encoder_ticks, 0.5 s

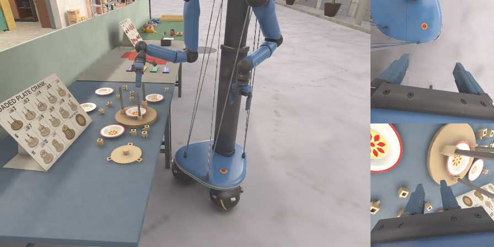R joints 29 -9 118 27 -94 18, 428 -296 131, 42 28 -86, 56 67 49, 35. L joints 1 -54 134 0 -80 -1, 114 216 62, 0 0 -100, 0 100 0, 94. Torso joints 717. Base. Camera 1274 858 681, -64 -58 -50, -68 73 1
2382,1947,3386,2353,981,2253,35,2055,1433,3572,2049,1139,2041,94,717,0,0,2048

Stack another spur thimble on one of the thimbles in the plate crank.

2479,2136,3093,2389,815,2588,35,2056,1433,3572,2048,1139,2040,94,717,0,0,2048
